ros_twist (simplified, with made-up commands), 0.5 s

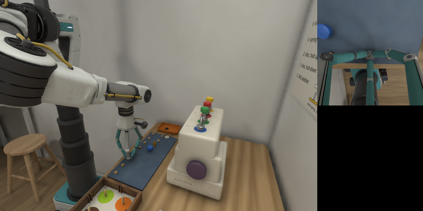R 362 -109 27, 0 0 -100, -66 -75 0, 15, tips 0 -15 198, 12 6 198, -12 7 198. Base. Camera 615 -671 500, -20 91 -36, 98 22 1

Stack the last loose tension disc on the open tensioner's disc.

twist: {linear: {x: -0.001, y: 0.000, z: 0.028}, angular: {x: 0.00, y: 0.00, z: 0.00}}
gripper: {position: 0.000}
thumb: {thumb_x: 0.000, thumb_y: 0.015, thumb_z: -0.002}
index: {index_x: -0.015, index_y: -0.008, index_z: -0.003}
middle: {middle_x: 0.014, middle_y: -0.009, middle_z: -0.003}
cmd_vel: {linear: {x: 0.000, y: 0.000}, angular: {z: 0.000}}
